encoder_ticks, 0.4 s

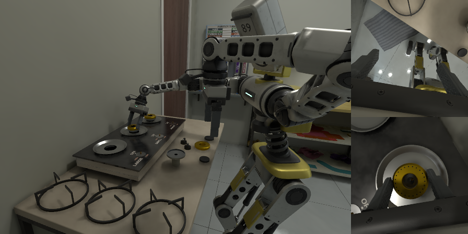R joints 88 31 -98 47 -66 61 -44, 655 -221 119, 28 37 -88, 80 -59 0, 64. L joints -15 122 41 124 -52 90 -131, 308 260 315, 0 0 -100, 0 -100 0, 110. Torso joints 400. Base. Camera 407 796 517, 1 -95 -32, -100 -2 2
3049,2396,931,2577,1299,2738,1546,64,1873,3432,2517,3455,1452,3073,563,110,400,0,0,2048

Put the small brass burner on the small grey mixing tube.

3048,2398,930,2583,1297,2734,1549,80,1873,3432,2517,3455,1452,3073,563,110,400,0,0,2048
